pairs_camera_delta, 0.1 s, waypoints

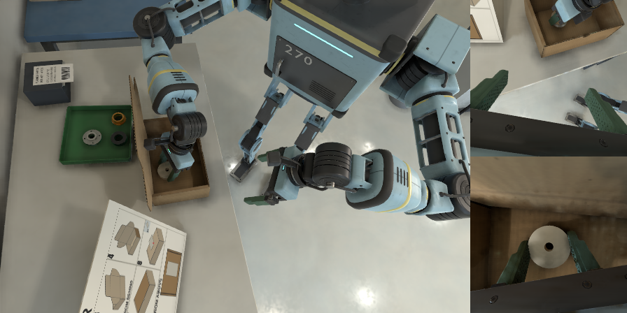R -208 40 894, -44 57 70, -51 -80 32, 52. L 54 54 722, -64 18 75, 30 -84 46, 110. Base. Camera 859, 13 -44 -89

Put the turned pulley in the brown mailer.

R: position x=+0 y=+0 z=+0 grip=+13 | L: position x=+0 y=+0 z=+0 rotation rx=+0.3 ry=+0.0 rz=+0.0 | base forward=+0 left=+0 turn_left=+0.0
